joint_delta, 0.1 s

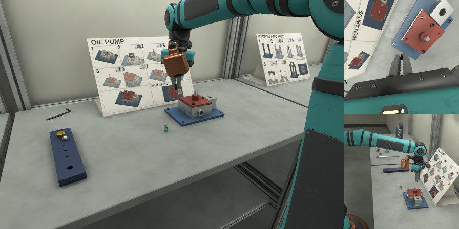R joints 27 2 99 1 79 -146, 604 -277 127, 0 1 -100, -88 -47 -1, 8. Camera 120 297 375, 59 -67 -45, -74 -67 3

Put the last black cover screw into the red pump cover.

R528514506492480303492
